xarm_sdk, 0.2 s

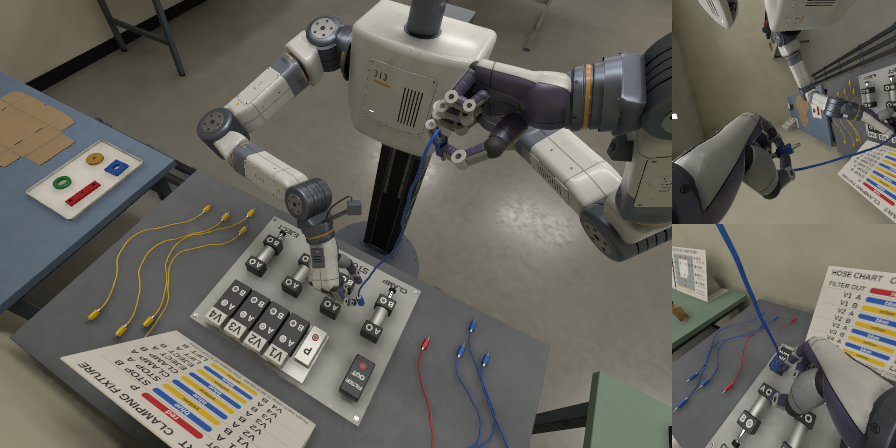R 518 113 207, -21 57 -80, 97 24 -9, 20, tips 15 22 124, 15 71 126, 6 44 74, -10 40 66, -21 39 60. L 488 166 613, 63 -53 -57, 64 77 0, 1, tips 19 -36 106, 18 -60 106, 6 -46 63, -11 -43 56, -22 -42 51. Base. Camera 814 210 897, -51 -26 -82, -50 87 3
right.set_servo_cartesian([517.8, 113.0, 206.9, -173.4, -36.8, 99.8])
right.set_gripper_position(177)
right.move_thumb(14.8, 22.4, 124.2)
right.move_index(15.2, 71.0, 125.6)
right.move_middle(6.2, 43.6, 74.3)
right.move_ring(-9.7, 40.1, 66.2)
right.move_little(-21.2, 39.0, 59.7)
left.set_servo_cartesian([488.4, 165.6, 613.1, 179.9, 55.1, 139.9])
left.set_gripper_position(11)
left.move_thumb(19.1, -36.4, 105.6)
left.move_index(18.3, -60.0, 106.4)
left.move_middle(6.2, -45.5, 62.7)
left.move_ring(-10.6, -43.0, 55.6)
left.move_little(-21.9, -41.7, 50.9)
base.move(0.0, 0.0, 0.0)

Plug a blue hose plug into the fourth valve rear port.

right.set_servo_cartesian([516.5, 119.1, 206.1, -172.4, -38.1, 97.3])
right.move_thumb(14.7, 22.0, 124.9)
right.move_index(14.5, 71.1, 125.8)
right.move_middle(6.1, 43.6, 74.7)
right.move_ring(-9.7, 40.1, 66.3)
right.move_little(-21.0, 39.0, 59.8)
left.set_servo_cartesian([488.2, 165.4, 613.2, 179.9, 55.1, 139.9])
left.set_gripper_position(0)
left.move_thumb(19.8, -45.7, 101.1)
left.move_index(20.3, -49.1, 100.5)
left.move_middle(6.3, -45.5, 62.8)
left.move_ring(-10.8, -43.2, 55.3)
left.move_little(-21.4, -41.6, 51.1)
base.move(0.0, 0.1, 0.0)
